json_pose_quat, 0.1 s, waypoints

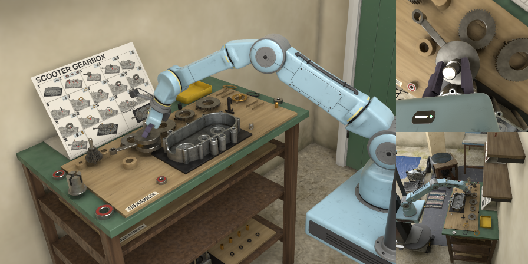R 741 318 94, 39 38 -84, 70 -71 0, 33. Camera -408 1078 847, 66 -56 -50, -68 -73 -8
{"arm": {"position": [0.741, 0.318, 0.094], "rotation": [0.106, -0.889, -0.363, -0.260], "gripper": 0.033}}

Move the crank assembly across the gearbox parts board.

{"arm": {"position": [0.741, 0.318, 0.092], "rotation": [0.108, -0.889, -0.362, -0.258]}}
